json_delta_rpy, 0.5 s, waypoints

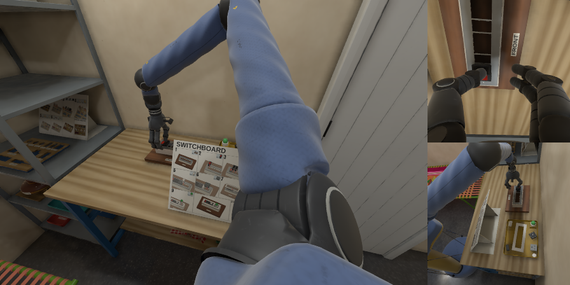R 741 -548 109, 0 1 -100, -32 95 1, 50, tips 0 -37 176, 15 35 178, -15 36 178. Head -58 36. Camera 103 -81 648, 43 -68 -59, -84 -54 0

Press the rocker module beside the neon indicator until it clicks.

{"arm": {"position": {"x": -1.8, "y": 2.0, "z": -17.5}, "rotation": {"roll": 0.2, "pitch": 0.1, "yaw": 0.0}, "thumb": {"thumb_x": 0.0, "thumb_y": 0.1, "thumb_z": 0.0}, "index": {"index_x": 0.0, "index_y": -0.4, "index_z": 0.0}, "middle": {"middle_x": 0.0, "middle_y": 0.1, "middle_z": -0.1}}, "head": {"pan": 0.1, "tilt": 0.0}}
